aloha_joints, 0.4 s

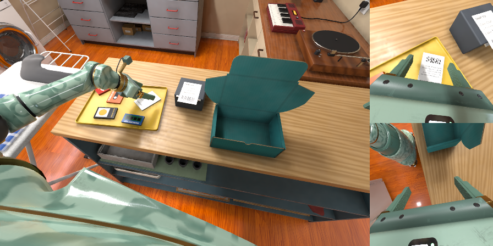R joints 72 54 -46 96 145 -142 -8, 475 -312 1086, -5 22 -97, 98 20 0, 110. L joints 21 62 -28 99 -126 51 -22, 524 370 895, 59 -30 -75, -46 -89 0, 88. Torso joints 359. Base. Head 22 56. Camera 125 27 1383, 52 21 -83, 38 -93 0
[0.373, 1.077, -0.489, 1.723, -2.201, 0.883, -0.392, 0.80, 1.249, 0.936, -0.796, 1.674, 2.529, -2.470, -0.132, 1.00, 0.359, 0.000, 0.000, 0.000, 0.386, 0.971]

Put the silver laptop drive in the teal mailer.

[0.352, 1.068, -0.491, 1.727, -2.218, 0.863, -0.377, 0.78, 1.248, 0.936, -0.796, 1.674, 2.528, -2.470, -0.132, 1.00, 0.359, 0.000, 0.000, -0.001, 0.385, 0.971]
